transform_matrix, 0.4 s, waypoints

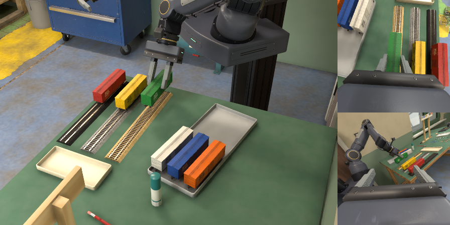R 468 -95 218, -18 98 -9, 95 15 -29, 110. L 433 313 95, 41 36 -84, 65 -76 0, 35. Camera 804 1246 767, -32 -72 -62, -91 41 -1
right matrix: 0.271 0.945 -0.180 0.468 0.136 0.148 0.980 -0.095 0.953 -0.290 -0.088 0.218; gripper: 0.110
left matrix: 0.637 0.651 0.413 0.433 0.544 -0.759 0.359 0.313 0.547 -0.004 -0.837 0.095; gripper: 0.035

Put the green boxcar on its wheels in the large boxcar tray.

right matrix: 0.270 0.946 -0.180 0.468 0.137 0.148 0.980 -0.095 0.953 -0.290 -0.089 0.219
left matrix: 0.690 0.564 0.453 0.341 0.471 -0.826 0.310 0.447 0.549 0.000 -0.836 0.110; gripper: 0.031
